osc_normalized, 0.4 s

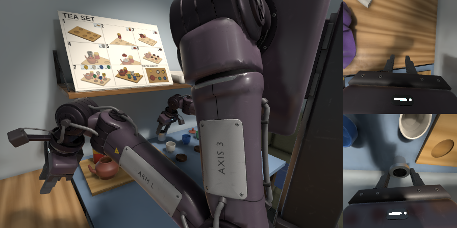R 557 -289 80, 42 -4 -91, 10 100 0, 56. L 414 346 190, 45 24 -86, 87 -34 36, 30. Base. Camera -45 486 502, 55 -78 -31, -81 -59 5

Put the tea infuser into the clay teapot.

[0.045, 0.532, 0.037, -0.010, 0.004, 0.246, 0.09, 0.000, 0.002, -0.001, 0.000, 0.000, 0.000, 0.46, 0.000, 0.000, 0.000]
